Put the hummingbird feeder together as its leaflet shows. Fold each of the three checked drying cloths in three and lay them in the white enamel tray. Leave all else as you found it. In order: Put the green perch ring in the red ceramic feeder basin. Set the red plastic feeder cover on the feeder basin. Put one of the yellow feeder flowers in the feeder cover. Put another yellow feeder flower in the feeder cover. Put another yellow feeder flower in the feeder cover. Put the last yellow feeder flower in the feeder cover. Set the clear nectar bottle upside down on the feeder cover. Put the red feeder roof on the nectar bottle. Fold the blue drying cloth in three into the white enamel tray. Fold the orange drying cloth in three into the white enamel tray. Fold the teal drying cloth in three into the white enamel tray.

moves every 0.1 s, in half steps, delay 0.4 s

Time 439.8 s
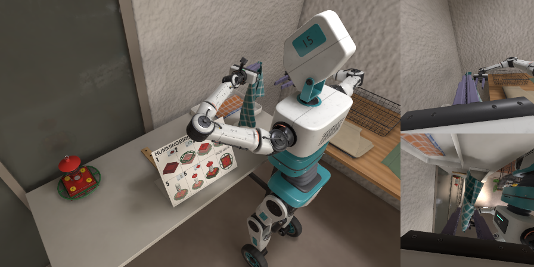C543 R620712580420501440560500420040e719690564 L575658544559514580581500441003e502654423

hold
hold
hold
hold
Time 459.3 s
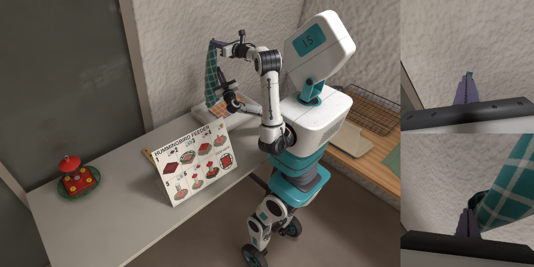C543 R527685586471465589408537485002e618732537 L519647585438514577578500563003e564611462

hold
hold
hold
hold
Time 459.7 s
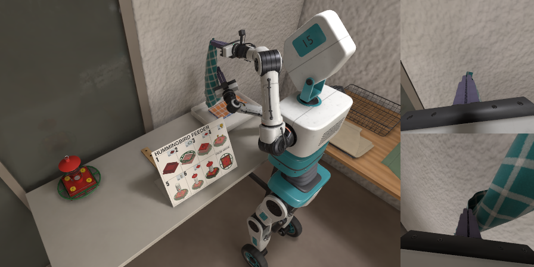C543 R527685586471465589408537485002e618732537 L519647585438514577578500563003e564611462

hold
hold
hold
hold
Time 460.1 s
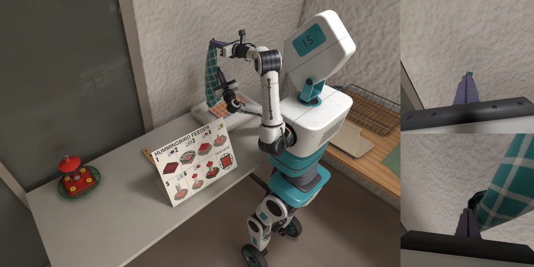C543 R527685586471465589408537485002e618732537 L519647585438514577578500563003e564611462

hold
hold
R504498501500496500500 L501500498500502500500
R509496502499494502500 L504498498500504500500e478500489
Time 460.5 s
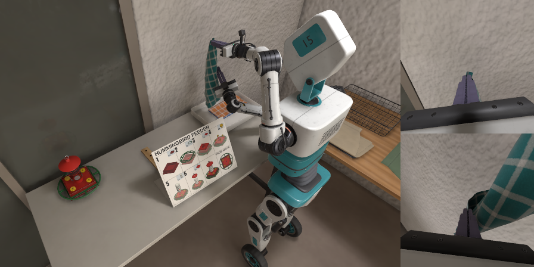C543 R527685586471465589408537485002e618732537 L519647585438514577578500563003e564611462

R510496506499490502500e523510522 L507498495502508501500e466500482
R512496508499486502500 L505500491502510501500e464498477
R519494508497482503500 L508500491500514500500e461498475
R523494509498480506500 L511498491500516500500e456500471
R522492511499480504500 L512498489503516500500e455504470
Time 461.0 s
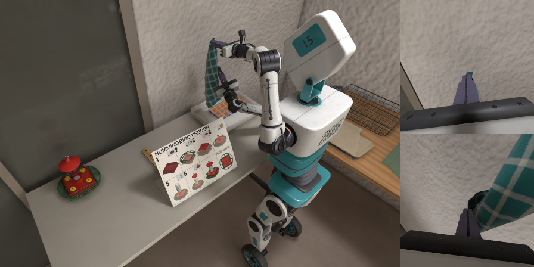C543 R528685586469466589409537482002e619733538 L520647585439514578579500561003e562611461

R522492511497480503500 L509498489503516500500e454506471
R522492511497480503500 L511498491500516500500e452508470
R522492511498480506500 L512498489500516500500e452512470
R522494511496480505500 L512500489502518501500e452514470
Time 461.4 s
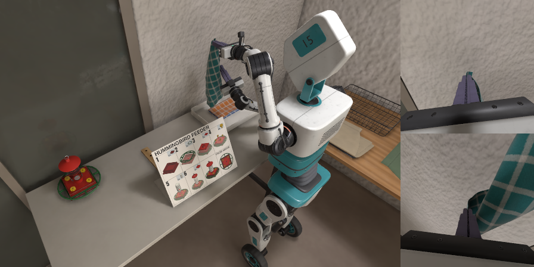C543 R532684588459466584411534470002e628736544 L522646583447513584585500553003e553611456

R523492509497480503500 L511500491502518501500e451516471
R522492508499478504500 L511498491502516501500e452520473
R522492511497478503500 L512498489502516501500e455522472
R522492511497480503500 L512498489500516500500e457522474
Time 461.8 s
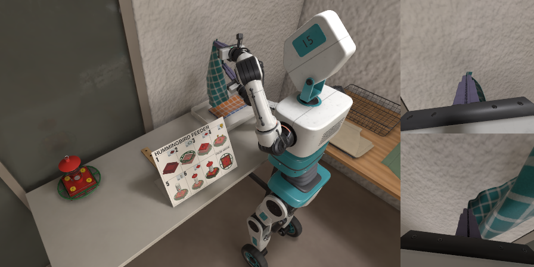C543 R537682590447466578416531456002e639738550 L524646580457513590590499543003e543613449

R522492511496480505500 L510498488500516500500
R525492508496480505500 L512500489503516500500
R526488506496480505500 L516500490503516500500e461528480
R526488504493480505500 L518500491503514500500e465528483
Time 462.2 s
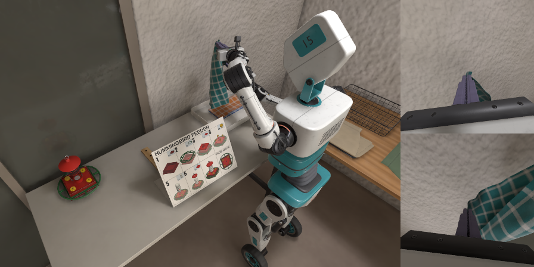C543 R542680592436466569423528442002e651738557 L526646578469511594595500531003e533617444

R529486503492480504500 L518500491503512500500e470526485
R529486503492480504500 L521500491502512501500e475522486
R529486503493480505500 L521502491502514501500e479518488
R529486503493480505500 L521502491503514500500
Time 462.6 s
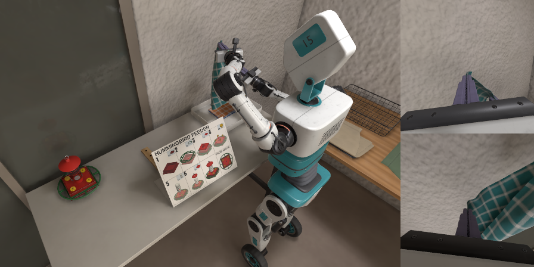C543 R547678594427466560432524431002e663735562 L529646576480510597598500520003e525621439

R528486500495480503500 L519502493503512500500
R528486500495480503500 L519500493503512500500
R529486503493480505500 L521500491503514500500
R529486503493480505500 L519502490503514500500
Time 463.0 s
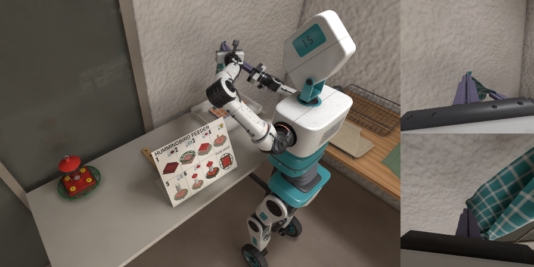C543 R554675594420467550443517420002e675731566 L533646574489509599599500511003e520626436

R527486502493482505500 L521502491503512500500
R528486500492482504500 L521502491503512500500
R530486502492480504500 L521502491503514500500
R529486503493480505500 L518502491500514500500
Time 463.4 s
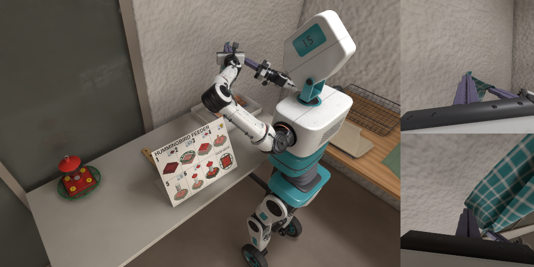C543 R560672595414467539455512411002e687725568 L538646572499507600600500501003e516630433

R529486503493480505500 L519502493502512501500
R530482499494480500500 L521502491503512500500
R529478496497482497500 L523504488503512500500
R531472492498482493500 L524504487504514498500
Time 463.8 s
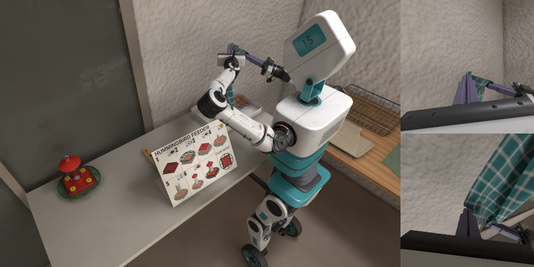C543 R566669595410466528468505405002e697719568 L542647570508505600600500492003e512635432

R532470487499482492500 L526506485504514498500
R531470485502482488500 L524508484504512498500
R531468485500482487500 L526508485503512500500
R533468486500482487500 L529506485503514500500
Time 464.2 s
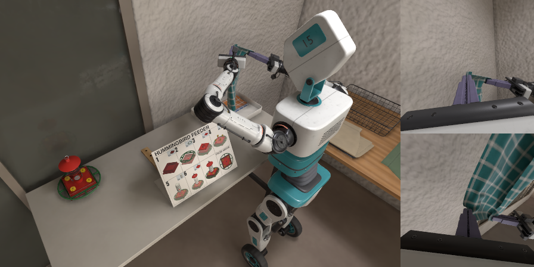C543 R573666595407466516482501402002e705712567 L547647568517503598599500483003e509639431

R533468486502482488500 L526506485504512498500
R532468487501482490500 L526508485504512498500
R532468487499482489500 L526506485503512500500
R531468485500482487500 L526506485503514500500
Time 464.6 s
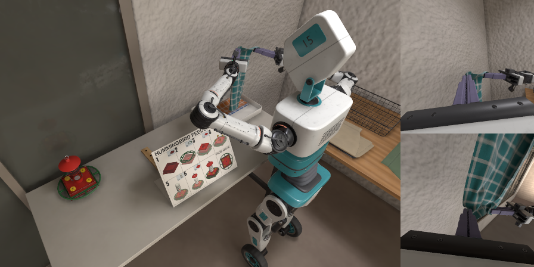C543 R580659592403474503496502400002e714695567 L552649564526501597597500474003e506645430

R531468485500482487500 L527508484504514498500
R533468486500482487500 L526508485504512498500
R530468486502482488500 L526508488504512498500
R524470484502484488500 L532512493505510497500
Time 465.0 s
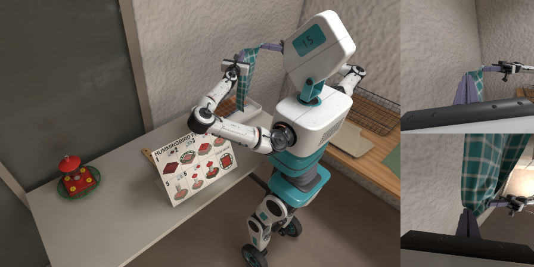C543 R587652589402483490510502400002e718685565 L558650561535498594594500465003e503651429

R516472482503484487500 L535516499507508495500
R511472481506484487500 L538518501508508496500
R511472481506484487500 L540518502510508495500
R511474481506484487500 L540518502510508495500
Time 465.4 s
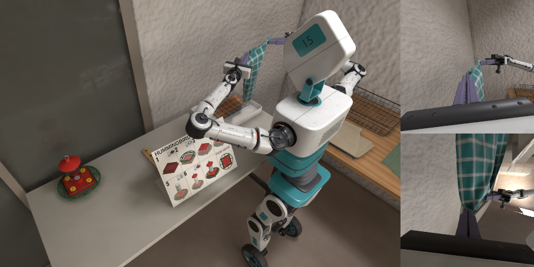C543 R594645585403493477523501403002e717683566 L564652558543495590590500457003e500658430

R511474481506484487500 L540518502510506495500
R512472479505484488500 L540518502510506495500
R514472480505484488500 L537518503510506495500
R511476483505486488500 L533516502507506495500
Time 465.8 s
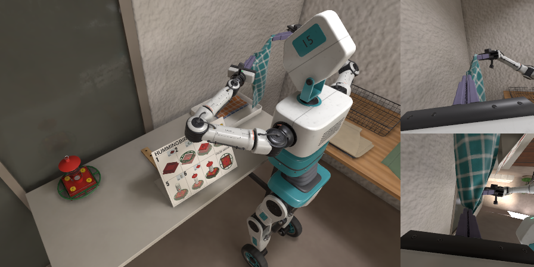C543 R597639581406504466534501406002e710683572 L572655558548488587588500452003e498669436

R507480485506490490500 L528514500507506495500
R506484490504492493500 L523510501505504497500
R506488492501494496500 L514508502504504498500
L507504501
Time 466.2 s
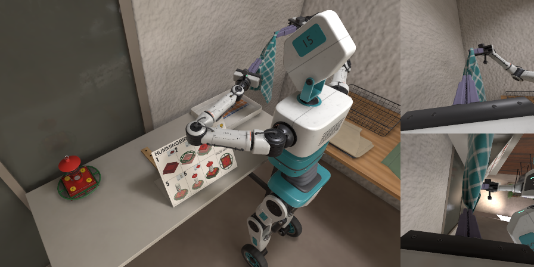C543 R600633577412514455545501411002e700679577 L581659558551481584585500448003e499682444

R501498498500498500500 L503502500
hold
hold
hold
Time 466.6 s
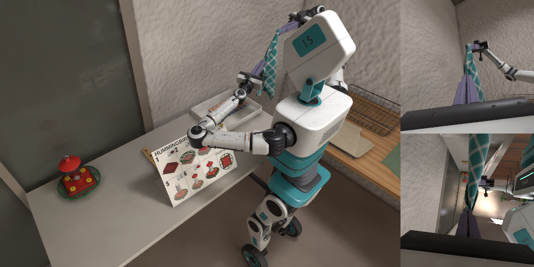C543 R601629575416521450551500414002e694675579 L586661558553476581584500445003e500691448

hold
hold
hold
hold
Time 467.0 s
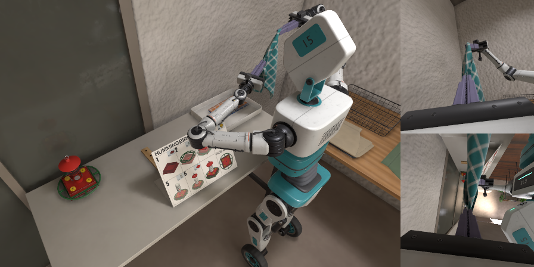C543 R602629574416521449552500414002e694675580 L586662558554476581583500445003e500692449

hold
hold
hold
hold
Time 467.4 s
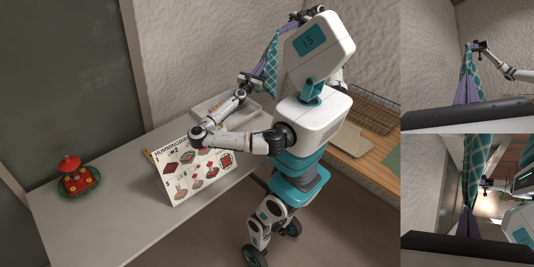C543 R602629574416521450552500414002e694675580 L586662558554476581583500445003e500691449

hold
hold
hold
hold
